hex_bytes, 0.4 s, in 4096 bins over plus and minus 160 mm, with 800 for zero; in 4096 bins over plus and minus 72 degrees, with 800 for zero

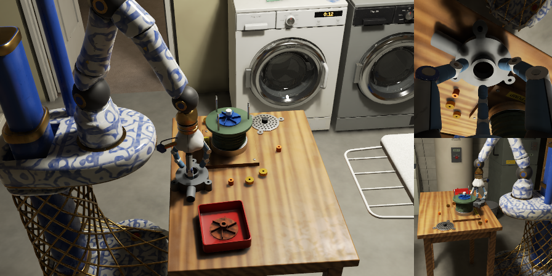R -88 928 1067, 1 100 0, 2 0 100, 54, tips 0 -34 147, 31 18 146, -31 18 146. Base. Camera 1784, -3 61 79, 100 4 0

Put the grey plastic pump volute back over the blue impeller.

7FE802883800800800B6580083D8007C97DC7FF8437DD7FF800800800
